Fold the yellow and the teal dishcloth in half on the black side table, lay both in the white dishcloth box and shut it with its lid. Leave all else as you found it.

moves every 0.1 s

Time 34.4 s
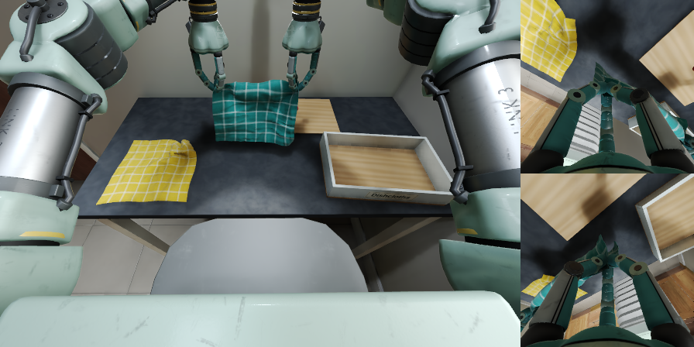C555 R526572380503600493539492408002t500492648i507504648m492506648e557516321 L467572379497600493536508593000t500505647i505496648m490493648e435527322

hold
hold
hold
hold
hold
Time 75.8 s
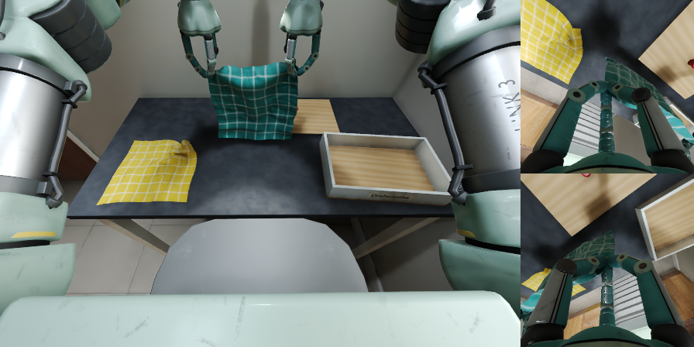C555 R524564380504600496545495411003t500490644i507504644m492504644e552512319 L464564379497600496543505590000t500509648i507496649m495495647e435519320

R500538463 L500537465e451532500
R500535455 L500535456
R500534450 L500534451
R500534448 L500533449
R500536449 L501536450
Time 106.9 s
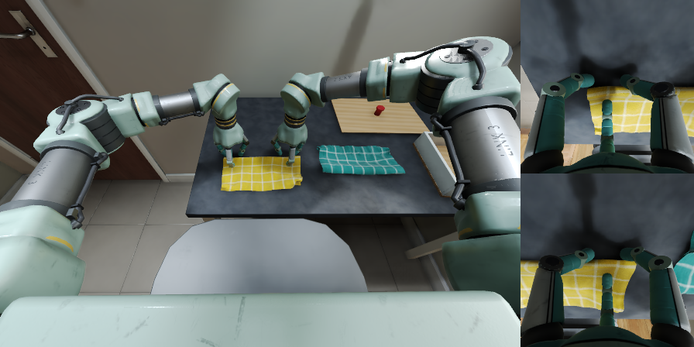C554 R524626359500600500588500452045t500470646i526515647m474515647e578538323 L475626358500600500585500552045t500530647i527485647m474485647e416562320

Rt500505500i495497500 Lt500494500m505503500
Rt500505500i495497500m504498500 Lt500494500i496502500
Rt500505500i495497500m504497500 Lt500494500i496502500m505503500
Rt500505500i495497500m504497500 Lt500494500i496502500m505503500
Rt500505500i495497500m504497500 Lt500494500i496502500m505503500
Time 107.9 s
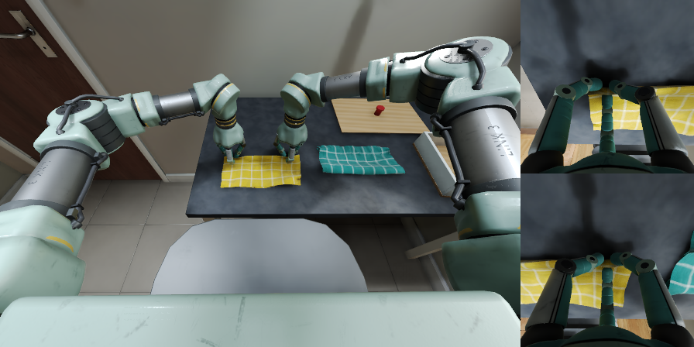C554 R524626359500600500588500452015t500485647i512507647m485509647e578538323 L475626358500600500585500552014t500512647i515492647m486492647e416562320

Rt500505500i494497499m505497500 Lt500494500i495503500m505503500
Rt500505500i495497500m505497500 Lt500493499i495503499m505503499
Rt500505500i496497500m506497499 Lt500493499i495503500m506503499
Rt500505500i495497500m506497499 Lt500492499i495502500m506504499
Rt500506500i494497499m506497499 Lt500498499i495502500m502502499
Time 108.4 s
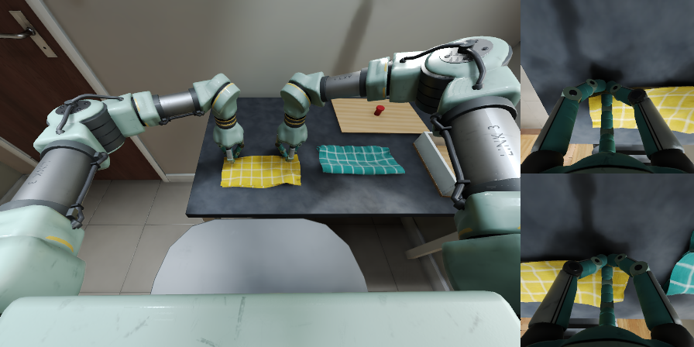C554 R524625360500600500588500452002t500492648i507503648m490505648e578538323 L475625358500600501585500552003t500506649i510495648m490493648e416561320

Rt500507499i493497499m504498499 L499500499t500498498i493503499
Rt500504498i494497497m506497497 Li493503498
Rt500509495i488493493m512493494 Li492504498
Rt500513493i483491489m518490490 Lt500495497i494502497m505503497
Rt500515492i481490488m519489489 Lt500491496i490504494m511506495
Lt500487493i485507490m516508491
Lt500486493i483509489m517510490
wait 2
R500494497 L500494497
R500488495 L500488495
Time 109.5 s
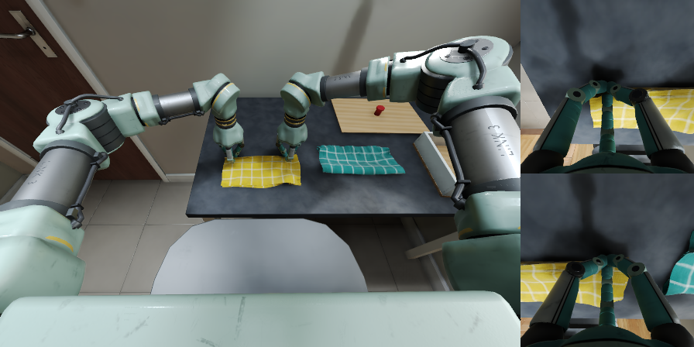C554 R524625360500600500588500452000t500493648i506503649m491505648e578538323 L475625358500600501585500552001t500506648i507497648m489494648e416561320

R500479493 L500479493
R500472491 L500472492
R501471491 L500471492
R501474492 L500474493
R501483495 L500483494
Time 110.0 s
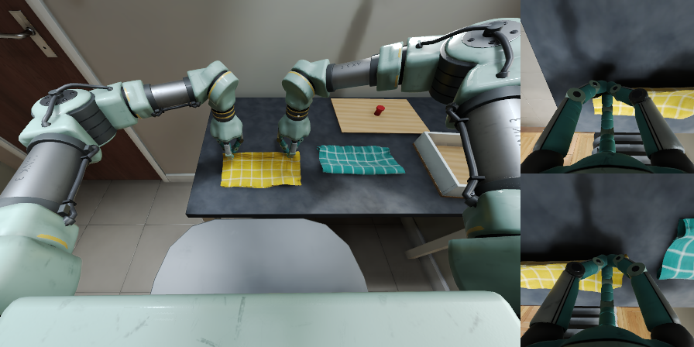C554 R524617357500600500588500452000t500493648i506503649m491505648e580532322 L475616356500600501585500552001t500505648i507497648m489494648e414556320

hold
L500496498
hold
hold
R500489495 L500489496
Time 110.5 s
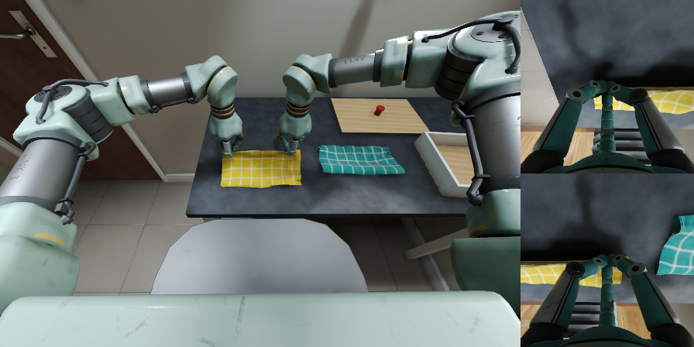C555 R524614356500600500588500452000t500493648i506503649m491505648e580530321 L475614355500600500585500552001t500505648i507497648m489494648e414554320

R500478492 L500478492
R501461486 L501461486
R503448483500499500500 L503448482
R512440483500497500500 L513440478500498500500
R523439486500494500500 L525439478499495500500
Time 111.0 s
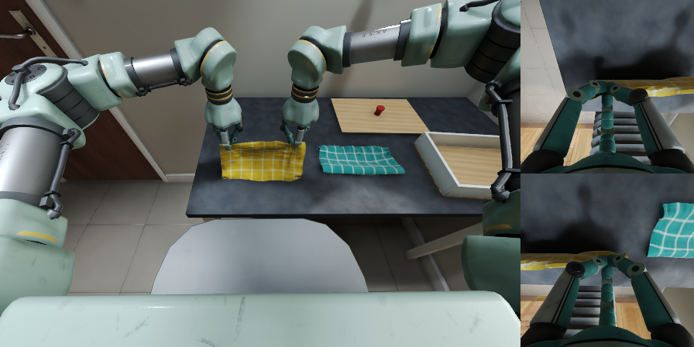C554 R526598352500600501588500453000t500493648i506503649m491505648e584521317 L477598350500600501585499553001t500505648i507497648m489494648e413546320

R538446493500492500500 L540446479499492500500
R549455500499489500500 L552455482499489500500e547477511
R557462505499487500500e532481474 L561462483500487500500e555482511
R560466507499486499500 L565466485500486500500e559483509
R560467508500486500500 L565468485500486500500e561483506
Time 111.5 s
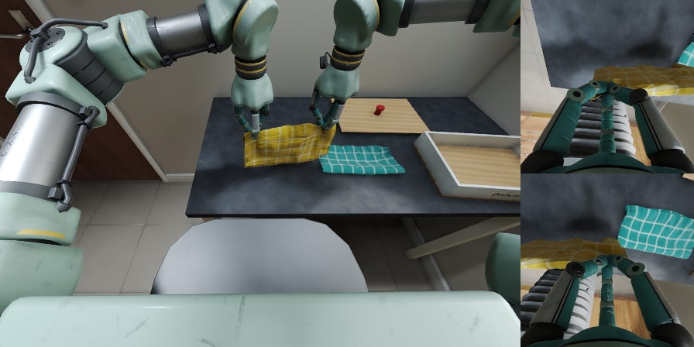C555 R545582353500600500595500467000t500493648i506503649m491505648e596511307 L497582343500600500576500565000t500505648i507497648m489494648e428535323

R558470507500487499500 L561469485500487500500e561483503
R549474506500489500500 L552474487500489500500
R538479505500491499500 L540479490500491500500
R523487503 L525487493
hold
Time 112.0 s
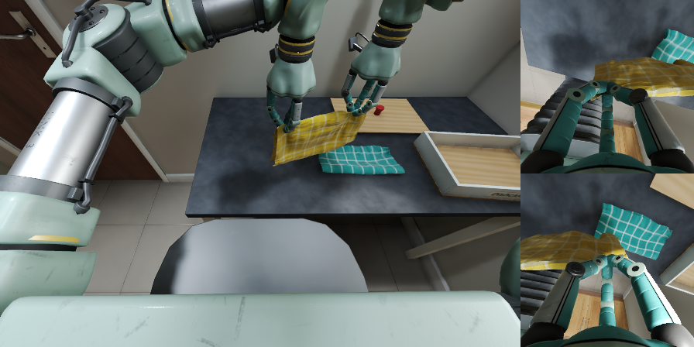C554 R561574355500600500598500480000t500494648i506503649m491505648e604508300 L515574340499600500567501575000t500505648i507497648m489494648e447529324

hold
hold
R500498499
hold
hold
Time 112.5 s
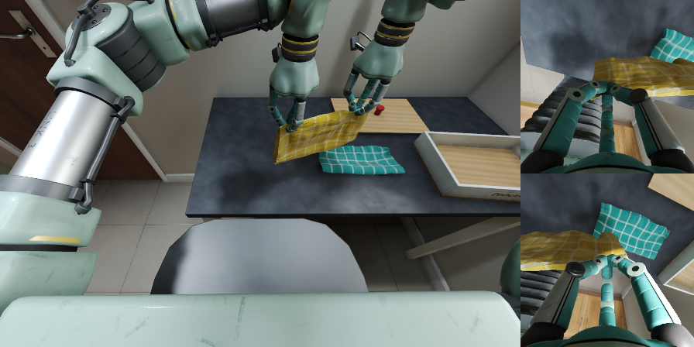C554 R562573355500600500598500480000t500493648i506503649m491505648e604508299 L516573339500600500566500575000t500505648i507497648m489494648e449529323

hold
hold
hold
hold
hold
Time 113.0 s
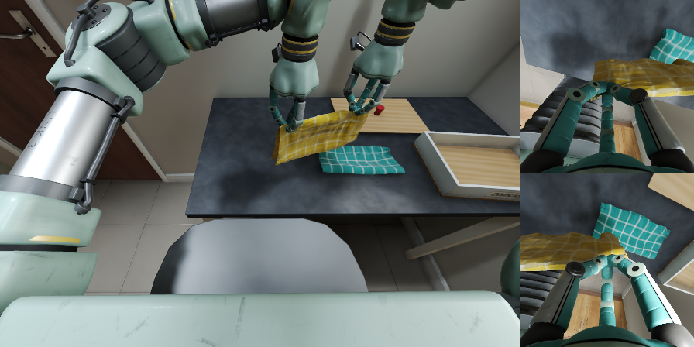C554 R562573355500600500598500480000t500493648i506503649m491505648e604507299 L516573339500600500566500575000t500505648i507497648m489494648e449529323

hold
hold
hold
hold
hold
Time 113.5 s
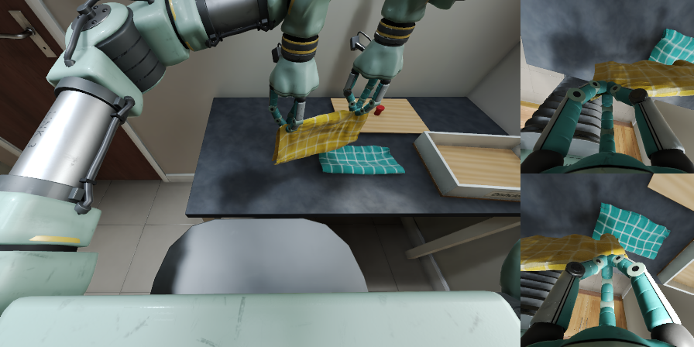C554 R562573355500600500598500480000t500493648i506503649m491505648e604507299 L516573339500600500566500575000t500505648i507497648m489494648e449529323

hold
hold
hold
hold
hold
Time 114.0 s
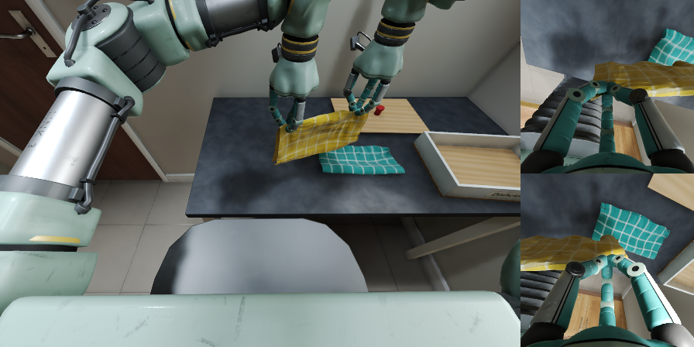C554 R562573355500600500598500480000t500493648i506503649m491505648e604508299 L516573339500600500566500575000t500505648i507497648m489494648e449529323

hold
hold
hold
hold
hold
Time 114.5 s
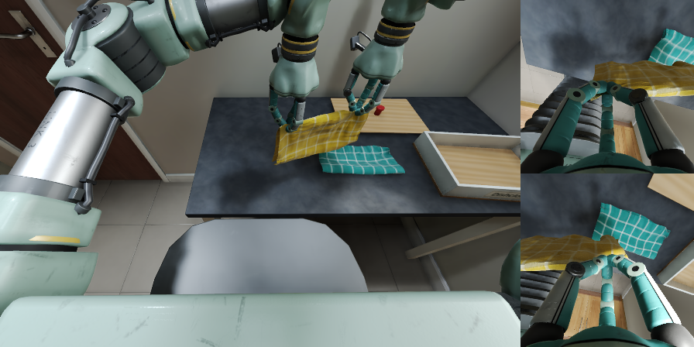C554 R562573355500600500598500480000t500493648i506503649m491505648e604507299 L516573339500600500566500575000t500505648i507497648m489494648e449529323

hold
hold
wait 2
Re494492499
Re488484497
Re483476495
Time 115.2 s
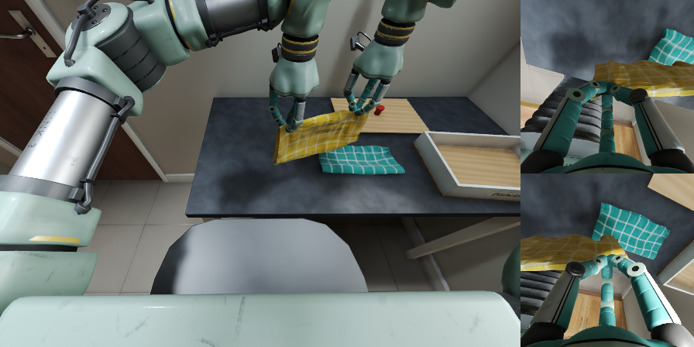C554 R562573355500600500598500480000t500493648i506503649m491505648e603505298 L516573339500600500566500575000t500505648i507497648m489494648e449529323

Re480474495
Re478474495
Re477475496
Re477478497
hold
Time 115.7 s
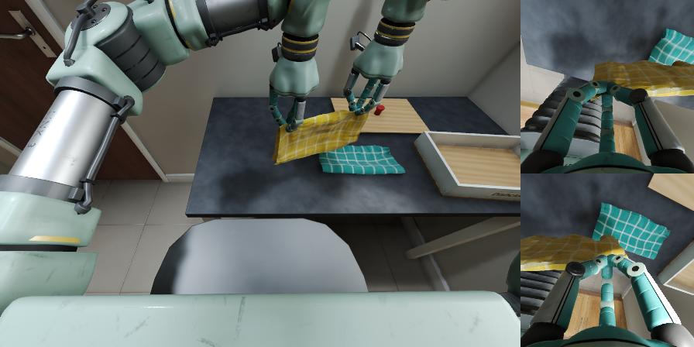C554 R562573355500600500598500480000t500493648i506503649m491505648e596495296 L516573339500600500566500575000t500505648i507497648m489494648e449529323

Re489491500
hold
hold
hold
hold
B500499499
